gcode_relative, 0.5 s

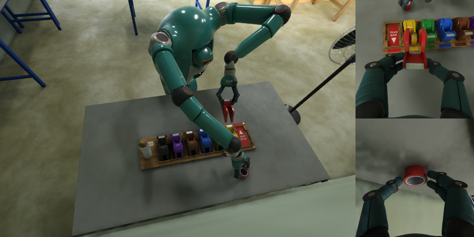R 738 -260 28, 51 16 -85, -28 96 1, 51, tips 0 -34 146, 12 33 147, -12 34 147. L 429 -75 139, 53 -43 -74, -63 -78 1, 38, tips 0 28 145, 12 -27 146, -12 -27 146. Base. Camera 645 -653 879, -37 34 -87, 65 76 3

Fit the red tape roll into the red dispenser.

T1 G91 G1 X0.5 Y0.6 Z0.3 A0.0 B0.0 C0.0 S29.2
T1 M100 (thumb) 0.0 22.5 -7.6
T1 M100 (index) 0.0 -16.5 -4.5
T1 M100 (middle) 0.0 -17.4 -5.0
T2 G91 G1 X0.2 Y2.0 Z-1.1 A0.0 B0.3 C0.8 S23.7
